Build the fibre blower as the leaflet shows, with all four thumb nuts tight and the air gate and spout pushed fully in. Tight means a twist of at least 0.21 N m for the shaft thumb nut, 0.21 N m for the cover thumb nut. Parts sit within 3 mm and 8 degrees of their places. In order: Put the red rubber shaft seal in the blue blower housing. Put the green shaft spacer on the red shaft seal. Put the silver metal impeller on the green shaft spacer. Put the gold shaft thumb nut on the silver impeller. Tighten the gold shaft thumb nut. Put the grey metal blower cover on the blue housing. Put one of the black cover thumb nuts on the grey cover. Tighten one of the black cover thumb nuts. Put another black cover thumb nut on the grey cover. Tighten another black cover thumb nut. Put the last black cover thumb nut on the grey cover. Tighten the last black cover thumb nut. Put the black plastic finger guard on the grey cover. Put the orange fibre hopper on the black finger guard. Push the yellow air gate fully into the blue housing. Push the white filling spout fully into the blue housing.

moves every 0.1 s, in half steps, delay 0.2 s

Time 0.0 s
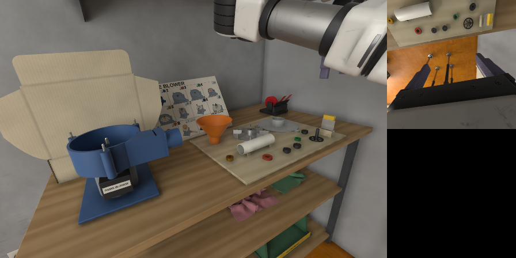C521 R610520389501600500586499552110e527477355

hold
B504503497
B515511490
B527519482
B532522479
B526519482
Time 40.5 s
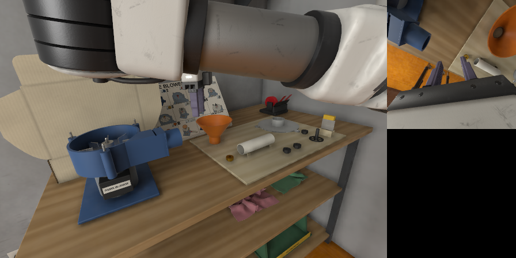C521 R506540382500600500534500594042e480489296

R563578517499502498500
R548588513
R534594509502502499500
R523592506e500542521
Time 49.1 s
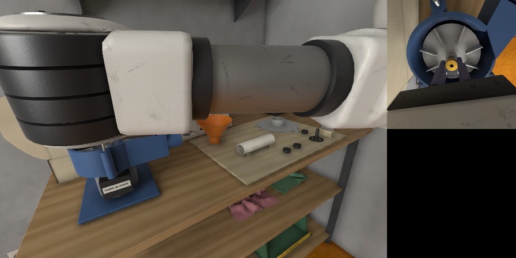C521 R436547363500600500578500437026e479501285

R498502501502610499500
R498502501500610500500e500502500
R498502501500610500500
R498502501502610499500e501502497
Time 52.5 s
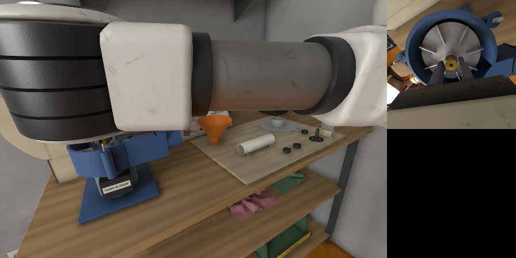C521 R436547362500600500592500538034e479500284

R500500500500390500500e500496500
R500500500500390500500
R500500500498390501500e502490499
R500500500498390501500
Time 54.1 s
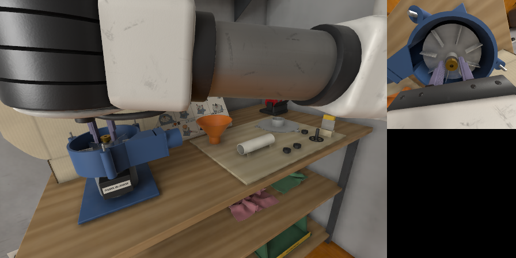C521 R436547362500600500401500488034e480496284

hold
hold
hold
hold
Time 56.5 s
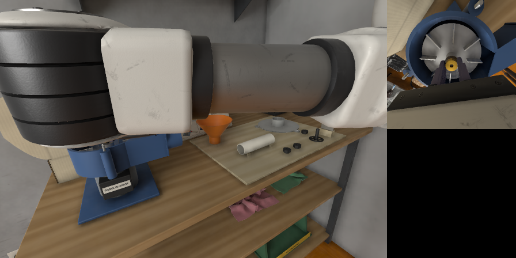C521 R436548363499600500599501484026e479501284

R500500496499610498500
R500500496499612498500e500502500
R500500496499612498500
R500500496499610498500e499500503
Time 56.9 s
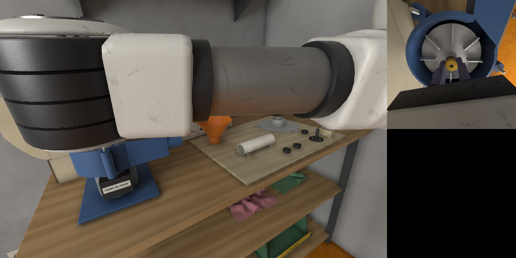C521 R436548363500600500556501417026e479502284

R499500498499610498500
R499500498500610500500e500502500
R499500498500610500500
R499500498500610500500e500500500
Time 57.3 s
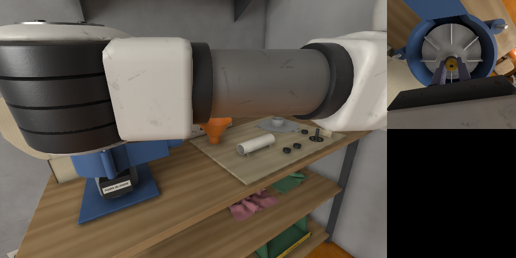C521 R436548363500600500476500403026e479502284

R499500498500586500500
R500500500500542500500
hold
hold
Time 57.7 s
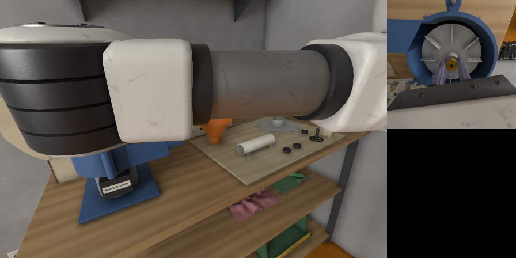C521 R436548362500600500420500440026e479503284

R500500500500500500510
R500500500500500500508
hold
hold
R500500500500492500500
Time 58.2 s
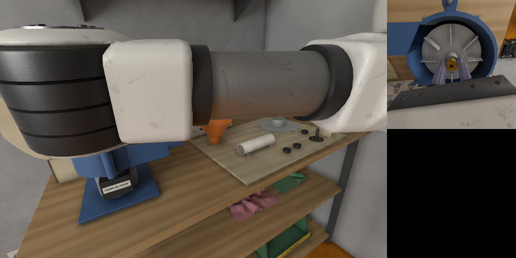C521 R436548362500600500419500441034e479503284

R500500500500454500500
R500500500500414500500e500496500
R500500500500394500500
R500498500500390500500e500494500
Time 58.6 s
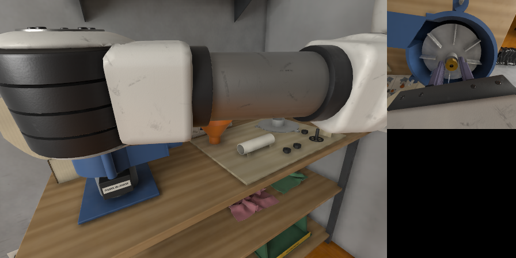C521 R436548362500600500435500424034e479503284

R500500500500390500500
R500500500498390501500e499494503
R500500500498390501500
R500500500500390500500e500496500
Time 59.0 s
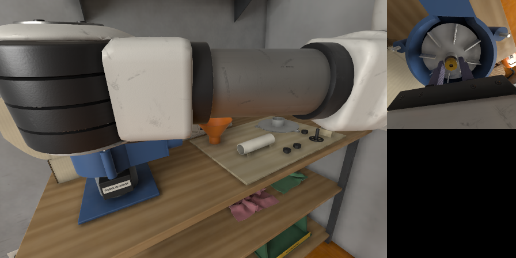C521 R436548362500600500511500401034e479502284

R500502500500390500500
R500500500500390500500e500496500
R500498500500392500500
R500498500498392501500e502492499
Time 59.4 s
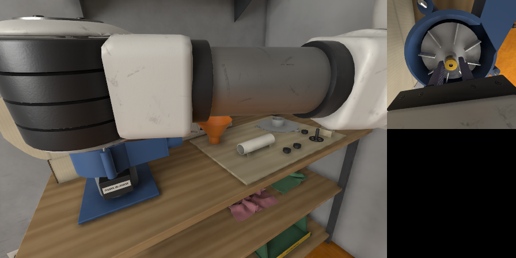C521 R436548362500600500581500441034e479502284

R500500500498390501500
R500500500500390500500e500494500
R500500500500390500500
R500500500500390500500e499492503
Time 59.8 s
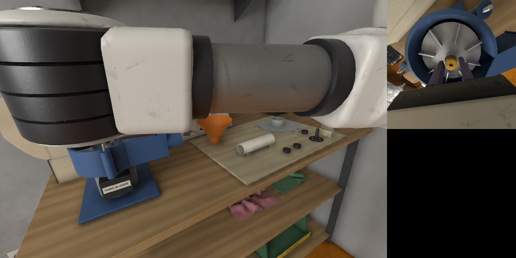C521 R436548362500600500598500519034e479501284

R500502500500390500500
R500500500500390500500e500494500
R500500500500390500500
R500500500498390501500e501492502
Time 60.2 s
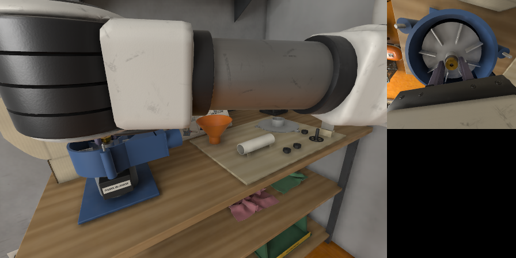C521 R436548362500600500553500585034e479500284

R500500500498390501500
R500498500500390500500e502490499
R500500500500392500500
R500500500500392500500
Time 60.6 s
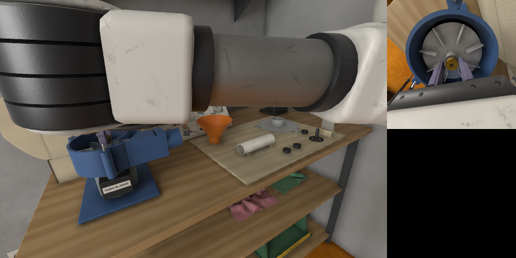C521 R436548363500600500474500596034e480498284

R501500502500390500500e502490499
R500500500500390500500
R499500498498390501500
R500500500500398500500e502490499
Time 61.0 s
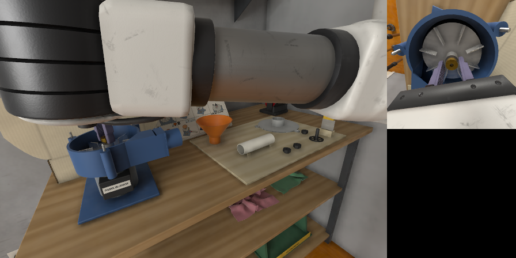C521 R436548363500600500411500546034e480497284

R501500502500436500500
hold
R500500500500496500500
R500500500500500500466
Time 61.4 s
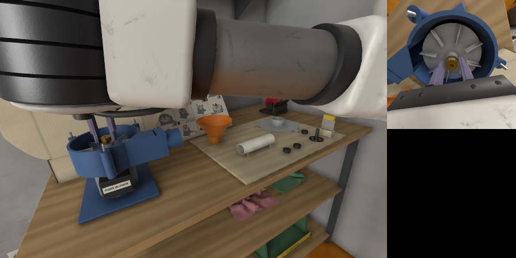C521 R436548363500600500401500489034e480495284

hold
hold
hold
hold
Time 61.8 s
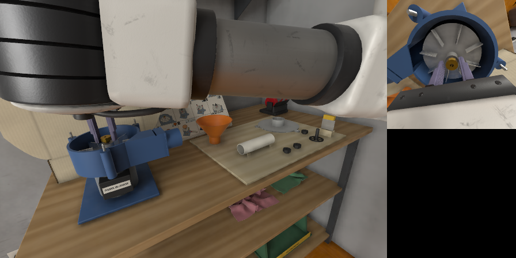C521 R436548363500600500401500489029e480495284

hold
R502500499500508500500
R502502499500546500500
R502502499500586500500
R502502499500606500500e499508498
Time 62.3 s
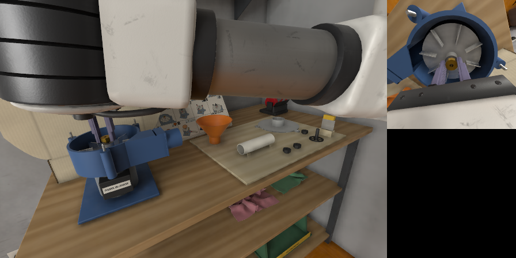C521 R435548363500600500400500495026e480496284

R502502499502612499500
R502502499502612499500e500506496
R502502499500610500500
R502502499499610498500
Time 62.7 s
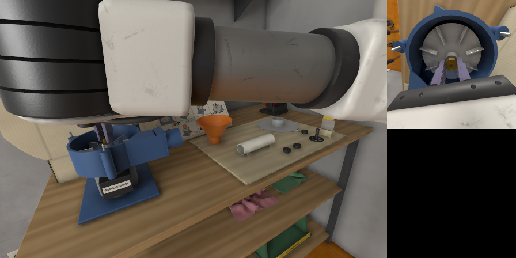C521 R435548363500600500419500559026e480497284

R502502499499612498500e500504500
R502502499499612498500
R502502499499612498500
R502500499501612497500e501506497
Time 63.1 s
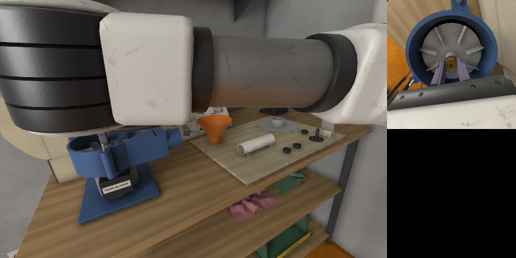C521 R435548363500600500488500599026e480498284

R502500499501610497500
R502502499500610500500e498506501
R502500499500612500500
R502502499499610498500e499502503
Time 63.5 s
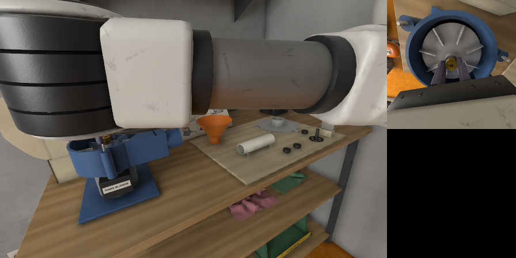C521 R435548363500600500564500577026e479500284

R502502499499610498500
R502502499501610497500e500502500
R502502499501610497500
R501502497499610498500e500504500
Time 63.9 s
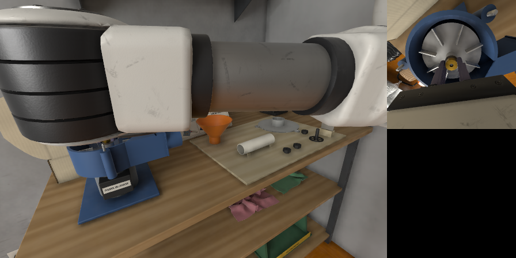C521 R435548363499600500600501505026e479501284

R501500497499612498500
R502500499499610498500e499502503
R502500499499610498500
R502500499499610498500e499500503
